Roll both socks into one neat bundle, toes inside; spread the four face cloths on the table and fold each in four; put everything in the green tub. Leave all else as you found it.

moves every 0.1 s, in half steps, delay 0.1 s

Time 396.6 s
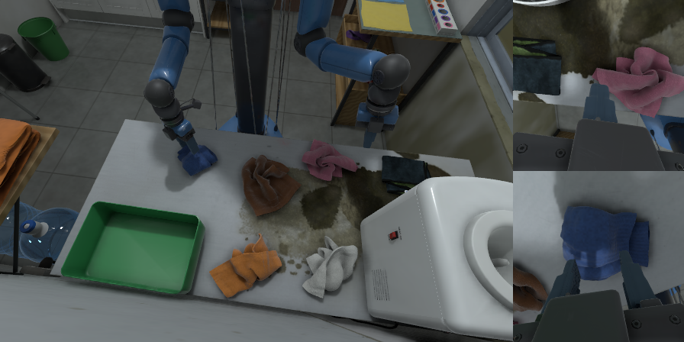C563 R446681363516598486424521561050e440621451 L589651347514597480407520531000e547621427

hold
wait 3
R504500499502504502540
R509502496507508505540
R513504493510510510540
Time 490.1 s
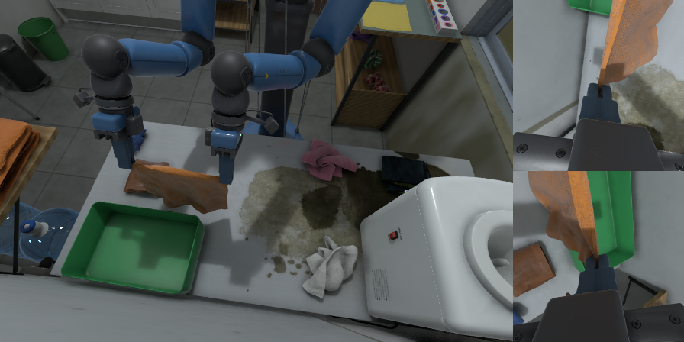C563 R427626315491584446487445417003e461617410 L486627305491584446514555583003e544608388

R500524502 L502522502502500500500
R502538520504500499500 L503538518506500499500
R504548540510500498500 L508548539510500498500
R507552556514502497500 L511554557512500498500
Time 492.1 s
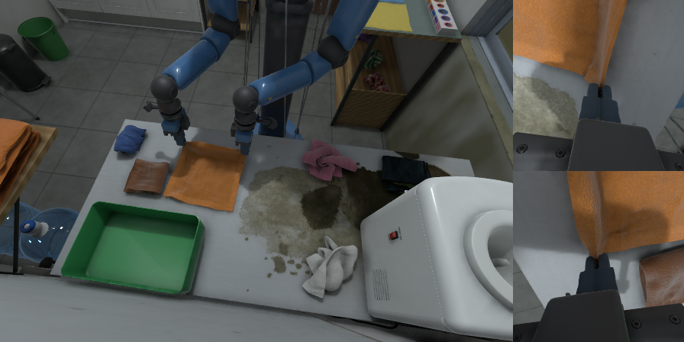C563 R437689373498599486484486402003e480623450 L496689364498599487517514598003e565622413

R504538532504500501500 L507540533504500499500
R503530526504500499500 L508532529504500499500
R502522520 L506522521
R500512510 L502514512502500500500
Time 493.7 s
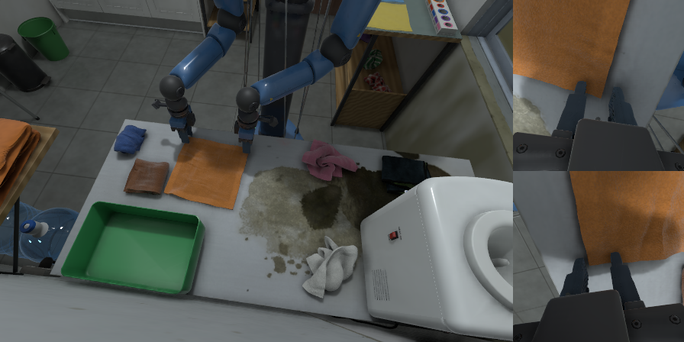C563 R438695384498599489484489402030e484622454 L497695372498599489517511598030e567622416

R500492500 L500494502
R500494500
hold
hold
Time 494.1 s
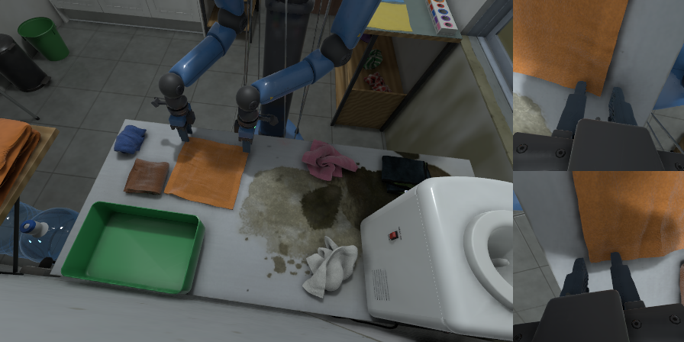C563 R438693384498599490484489402030e485622455 L497694372498599489517511598030e568622416

R504504499500502500500 L498502498502502500500
R505506497502504500500 L497504496502504500500
R507510496502506500500 L495508493502506500500
R511514496502508500500 L493510493502506500500
R512516498502508500500 L493510493502506500500
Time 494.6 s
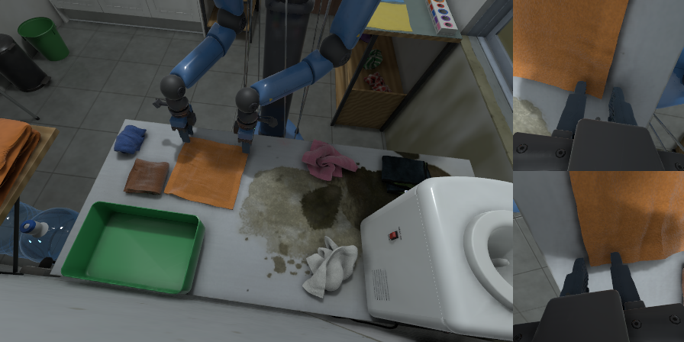C563 R439695383498600490481490402030e484622455 L497696372498600491519509598030e566622415

R507514496500506500500 L495512497502506500500
R504512499500504500500 L498512498500504500500
R502510500 L500510500
hold
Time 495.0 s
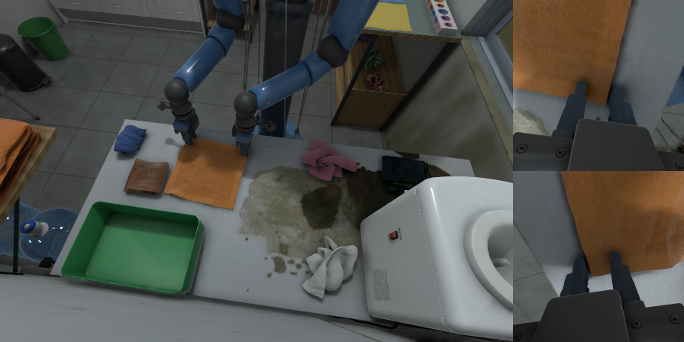C563 R441698383498600491477491403030e483622455 L495698371498600492523508597030e564622414

L500502500
hold
hold
R500502500500500498490 L500502500500500500470
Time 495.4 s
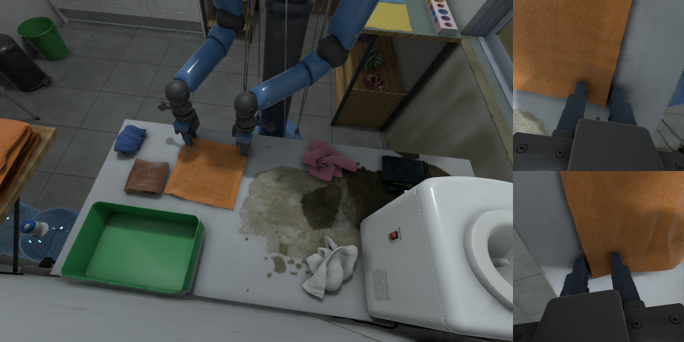C563 R441699383497600491476491403030e483622454 L495699371498600491523509597030e564622414

R500502500500500500490
R500502500502500500490
hold
R500504502500500500490 L500504502502500500500
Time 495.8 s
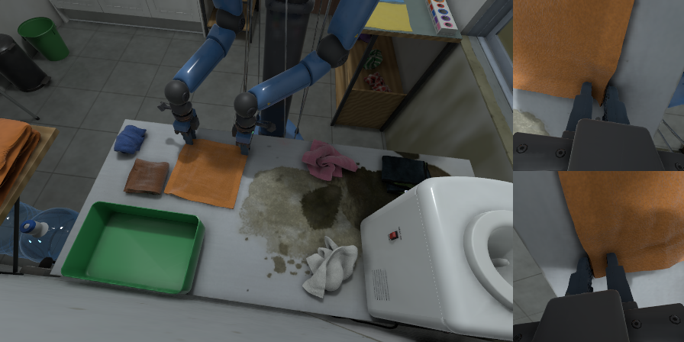C563 R441698383498600491476491403021e483622454 L495698370498600491523509597004e564622414

R500504502500500500490
R500504502502500500492 L502504502
R500504502502500500494
hold
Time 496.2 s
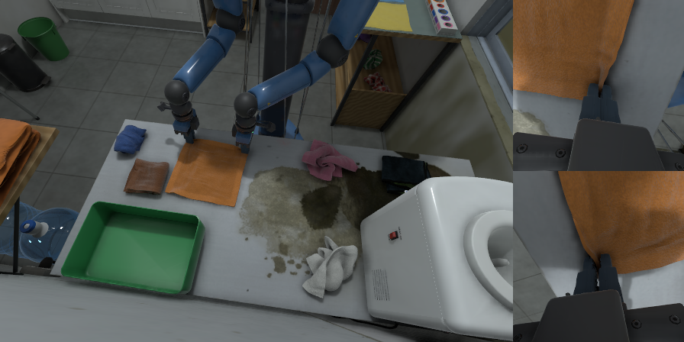C563 R441698383497600491476491403006e483622454 L495698370498600491523509597003e564622414

hold
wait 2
R500504502502500500490
hold
hold
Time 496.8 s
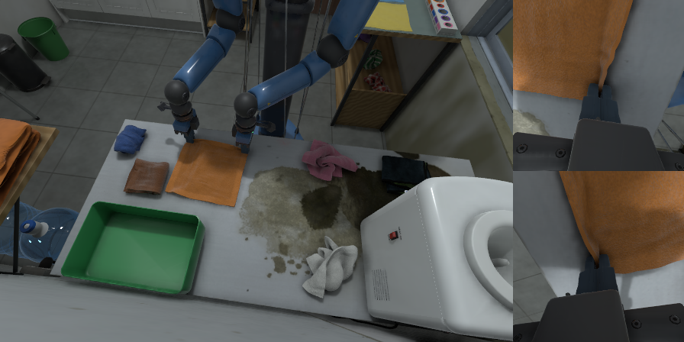C563 R441698383497600491476491403004e483622454 L495698370498600491523509597003e564622414

hold
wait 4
R502490498 L501490496
R500474490 L500474490500500500500
R496456478498498500500 L496454478498500500500
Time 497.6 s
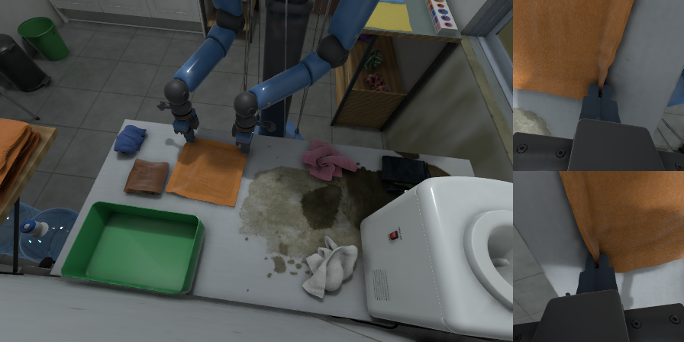C563 R441697382498600492476491403003e483622454 L495697370498600492523509597003e564622414

R492442471 L494442471496500501500
R490440461 L492442459496500501500
R490446451 L491448453496500499500
R490450447 L490450447494500499500
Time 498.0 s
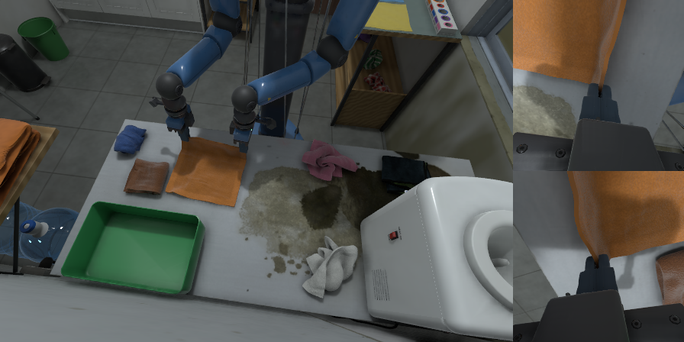C563 R439685375497600491477490403003e481623451 L494685363497599489523511597003e563621412

R488454447498500498500 L487452445494500501500
R487458445 L489458443496498501500
R486466442498500500500 L488466439494500501500
R487482435 L487484435492500502500
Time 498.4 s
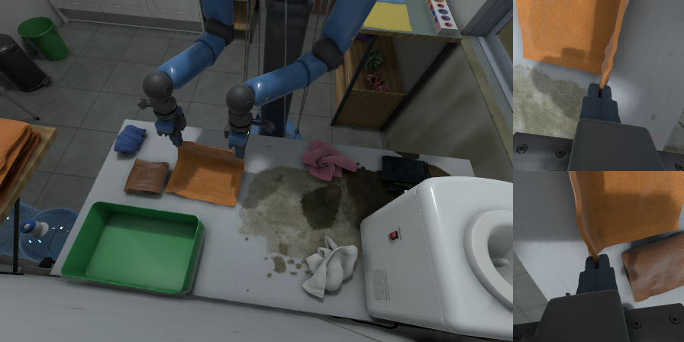C563 R436675363498599490477489403003e475624441 L491675350497599486523515596003e558619407

R486498431496500501500 L484500432492500502500
R484510432 L486510431490500502500
R485518434 L487516433490498502500
R489530443498500500500 L489528443492498502500
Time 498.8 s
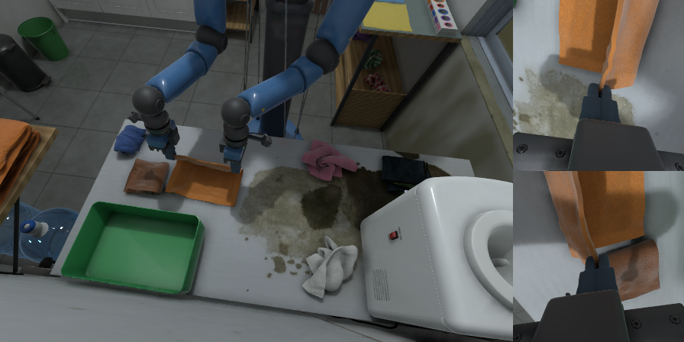C563 R433675348497599488477488403003e469623429 L488676335496598480523521595003e552616400

R491538453496500501500 L491538453494500501500
R490544461 L492544461495500503500
R491544465 L493546467
R495542473 L495542474496500501500
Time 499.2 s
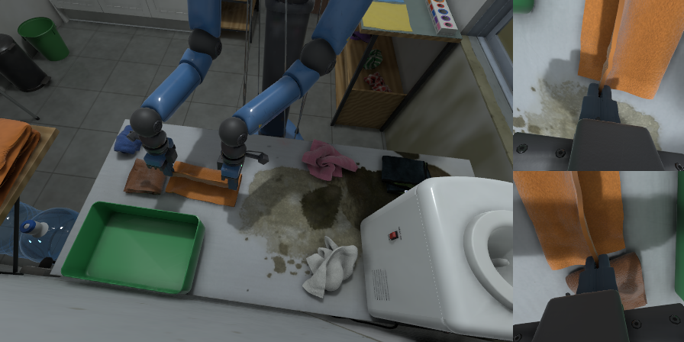C563 R431684338497599487477487404003e465621419 L486684325494597476522525594003e547612393

R497536482 L497536482
R498528490 L498528488
R499518494 L499520494
R499510496 L500508498
